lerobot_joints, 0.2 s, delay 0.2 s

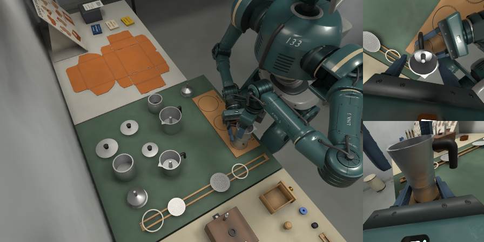R joints 1 23 -59 117 -154 23 -14, 283 117 820, 36 90 -26, 93 -37 0, 60. L joints 88 42 -96 138 84 -86 -149, 282 122 905, 0 -1 -100, -90 -43 0, 82. Torso joints 370. Base. Camera 750 447 1674, -28 -50 -82, -87 49 0
{"right_j1.pos": 1.4, "right_j2.pos": 23.0, "right_j3.pos": -59.2, "right_j4.pos": 117.3, "right_j5.pos": -154.0, "right_j6.pos": 23.4, "right_j7.pos": -13.6, "right_grip.pos": 55, "left_j1.pos": 88.1, "left_j2.pos": 42.3, "left_j3.pos": -95.8, "left_j4.pos": 137.7, "left_j5.pos": 83.8, "left_j6.pos": -85.9, "left_j7.pos": -148.6, "left_grip.pos": 75, "t1.pos": 370.2, "forward.pos": 0.0, "left.pos": 0.0, "turn_left.pos": 0.0}

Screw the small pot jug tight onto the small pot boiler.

{"right_j1.pos": 1.4, "right_j2.pos": 23.0, "right_j3.pos": -59.2, "right_j4.pos": 117.2, "right_j5.pos": -154.1, "right_j6.pos": 23.5, "right_j7.pos": -13.6, "right_grip.pos": 46, "left_j1.pos": 89.5, "left_j2.pos": 42.4, "left_j3.pos": -94.2, "left_j4.pos": 137.7, "left_j5.pos": 86.6, "left_j6.pos": -86.8, "left_j7.pos": -148.8, "left_grip.pos": 75, "t1.pos": 370.3, "forward.pos": 0.0, "left.pos": 0.0, "turn_left.pos": 0.0}
